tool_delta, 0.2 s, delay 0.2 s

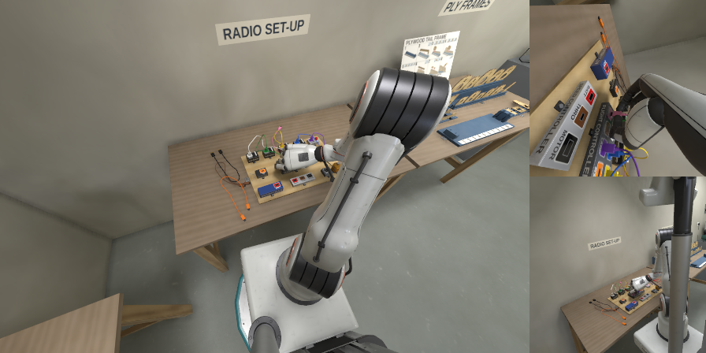R 96 670 558, -30 77 57, -94 -15 -29, 0, tips 24 53 153, 26 82 155, 9 63 89, -14 61 80, -31 59 72. Base. Camera 715, 0 81 58, 100 0 0

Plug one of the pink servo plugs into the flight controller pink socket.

R503501502500498490500t505521489i504481489m500501500r500500500l500500500 B500500500
